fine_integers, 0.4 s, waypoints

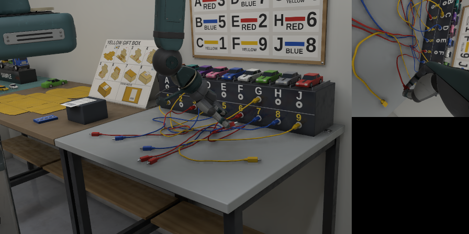R 511 -75 87, 36 -61 -70, 68 69 -25, 0, tips 14 36 125, 16 57 126, 7 45 63. Base. Camera -28 -909 407, 41 87 -28, 89 -44 -7
51124,-7545,8731,8159,23201,-6615,0,1448,3637,12455,1571,5741,12604,676,4496,6270,0,0,0

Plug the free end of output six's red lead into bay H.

57658,-5525,10888,3047,24070,-8273,0,1940,6358,11242,2169,3034,11302,670,4495,6256,-5,0,-1
